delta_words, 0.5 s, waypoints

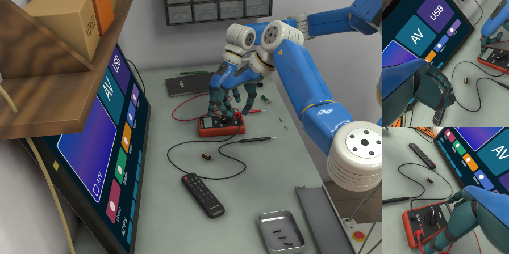R 55 608 1063, 6 100 -3, -81 3 -58, 72, tips 15 -12 123, 15 106 124, 6 43 74. L 79 506 855, 1 100 0, 98 -1 -20, 20, tips 16 -30 123, 21 -63 124, 4 -66 124. Base. Camera 689, -5 54 84, 100 9 0

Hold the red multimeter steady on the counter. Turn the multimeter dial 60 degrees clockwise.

R left 58 down 4 near 10 tipnear 3 ccw 34 tipright 3 open 1t500500500i500501500m500500499 L left 8 down 38 away 120 cw 8 open 6t499504501i500496501m500499501 B500500500
